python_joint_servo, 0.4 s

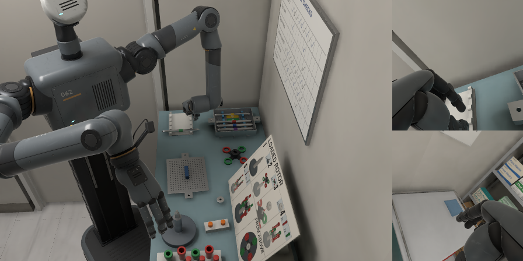R joints 87 51 -55 85 -113 85 -130, 627 -55 471, 0 0 -100, 100 0 0, 96, tips 17 -13 122, 29 106 123, 6 107 125, -18 107 121. L joints 7 109 -80 117 -102 62 11, 25 477 83, -13 9 -99, 97 -18 -14, 3, tips 17 -32 124, 25 -61 125, 6 -44 75, -13 -41 67. Torso joints 845. Base. Camera 1101 -245 1175, -61 42 -67, 58 81 -2
right.servo_j([1.512, 0.895, -0.968, 1.482, -1.979, 1.489, -2.276])
right.gripper.move(0.096)
right.move_thumb(0.017, -0.013, 0.122)
right.move_index(0.029, 0.106, 0.123)
right.move_middle(0.006, 0.107, 0.125)
right.move_ring(-0.018, 0.107, 0.121)
left.servo_j([0.114, 1.896, -1.404, 2.045, -1.785, 1.080, 0.197])
left.gripper.move(0.003)
left.move_thumb(0.017, -0.032, 0.124)
left.move_index(0.025, -0.061, 0.125)
left.move_middle(0.006, -0.044, 0.075)
left.move_ring(-0.013, -0.041, 0.067)
torso.move(0.845)
base.move(0.000, 0.000, 0.000)

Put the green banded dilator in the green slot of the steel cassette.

right.servo_j([1.513, 0.894, -0.968, 1.482, -1.980, 1.489, -2.275])
left.servo_j([0.066, 1.848, -1.415, 2.195, -1.950, 0.984, 0.383])
left.move_middle(0.006, -0.044, 0.074)
